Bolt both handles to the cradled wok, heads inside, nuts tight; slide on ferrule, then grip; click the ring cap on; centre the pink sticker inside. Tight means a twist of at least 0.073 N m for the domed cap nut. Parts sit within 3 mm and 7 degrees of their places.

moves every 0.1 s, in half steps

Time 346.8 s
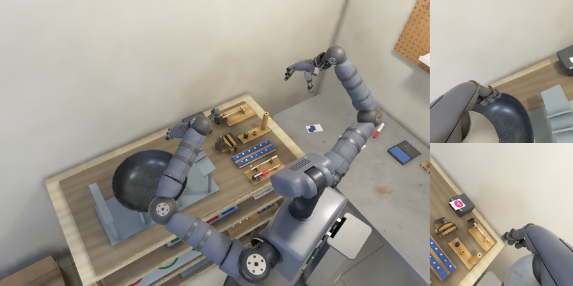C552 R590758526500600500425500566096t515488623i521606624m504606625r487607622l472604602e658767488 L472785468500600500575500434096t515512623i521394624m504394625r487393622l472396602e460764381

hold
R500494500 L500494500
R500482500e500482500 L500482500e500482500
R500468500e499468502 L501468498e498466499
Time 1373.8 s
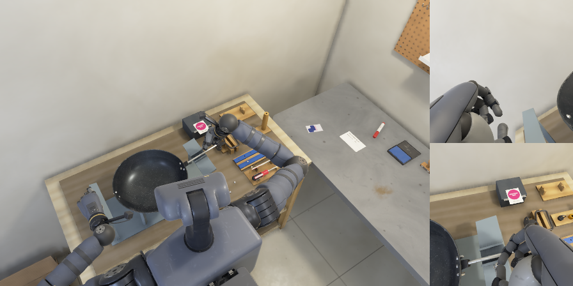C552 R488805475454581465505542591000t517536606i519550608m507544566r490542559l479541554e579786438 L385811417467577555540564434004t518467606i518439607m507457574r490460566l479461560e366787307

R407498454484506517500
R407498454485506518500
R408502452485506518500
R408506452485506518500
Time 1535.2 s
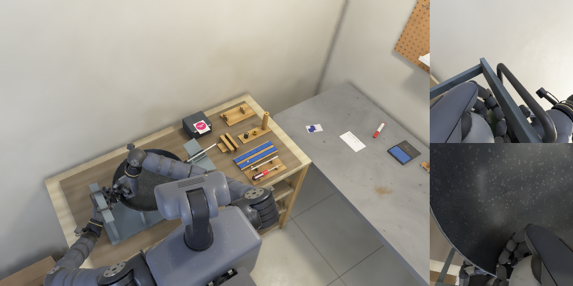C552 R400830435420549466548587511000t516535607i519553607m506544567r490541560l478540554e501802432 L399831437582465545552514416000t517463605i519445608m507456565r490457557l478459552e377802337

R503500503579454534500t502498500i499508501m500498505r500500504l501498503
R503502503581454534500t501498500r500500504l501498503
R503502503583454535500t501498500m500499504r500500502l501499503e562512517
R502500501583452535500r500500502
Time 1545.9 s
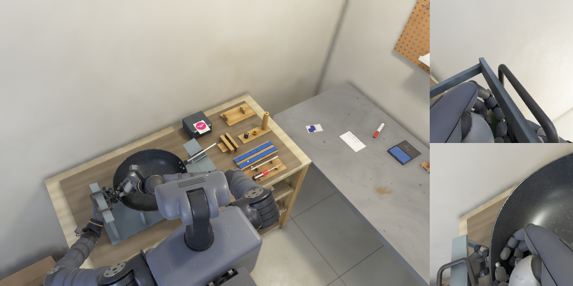C552 R400831436419548467487540591004t517533606i518561609m506544574r490540566l479539560e522806438 L399830437582465545552515416000t517464606i519446607m507456565r490457557l478459552e377802337

Rt501500500i500500499
R496502498
hold
hold
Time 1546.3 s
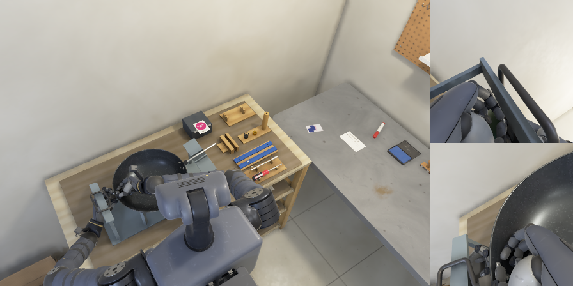C552 R400831436419548467487540591004t517533606i518561608m506544574r490540566l479539560e522806437 L399831436582465545552514416000t517464606i519446607m507456565r490457557l478459552e377802337

hold
Rt500504500i500495500
hold
hold
Rt500498500i500495500
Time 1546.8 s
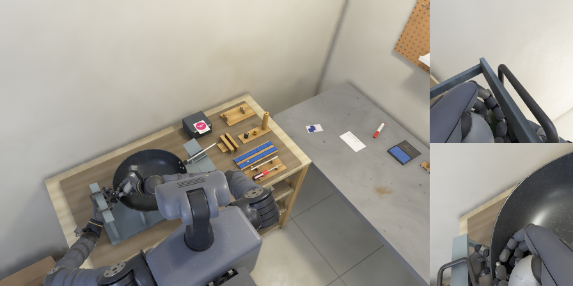C552 R400831436419548467487540591000t517536606i519557608m506544574r490540566l479539560e522806437 L399831436582465545552514416000t517464606i519446607m507456565r490457557l478459552e377802337

hold
R500500500492504499500i500495500
R499500497461522485500t500501499i500500499
R499500497428542470500t501505498i501498498m500500497r500500498l500501498e448490494
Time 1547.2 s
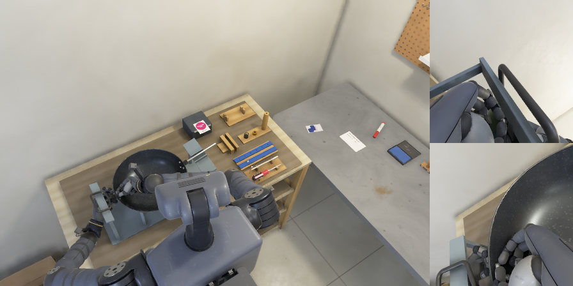C552 R400831436419548467496552585000t517533606i519552608m506544574r490540566l479539560e520806437 L399831436582465545552514416000t517464606i519446607m507456565r490457557l478459552e377802337

R498498495413550463500t501507498i501497498r500500497l501500497
R499498497410552462500m500500497l501500497
R499498497408552461500m500500497r500500497l501500497e432482485
R499496497413550463500t502504498m500500497r500500497
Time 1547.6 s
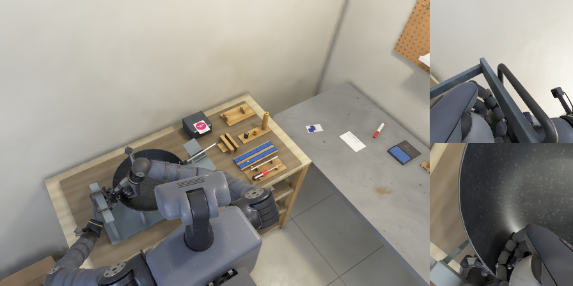C552 R400831435419548466539587530000t516535606i520552606m506544571r490540563l479539556e506804434 L399831437582465545552514416000t517464605i519445607m507456565r490457557l478459552e377802337

R499496497446532478500m500500497r500500497l500500498
R500498500480510491500m500500497l500501498
R500500500
Rr500501499l500501499
